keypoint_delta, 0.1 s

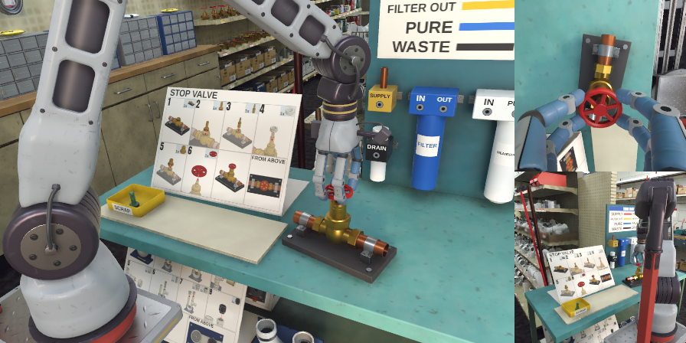R 131 369 666, 0 100 0, -52 0 -86, 37, tips 19 -26 145, 18 27 145, -18 27 146, -18 -27 145. Camera 514, -3 43 90, 100 7 0

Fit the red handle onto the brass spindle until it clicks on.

R500504500492500487508500513t499533484i501453474m501453474r501548473
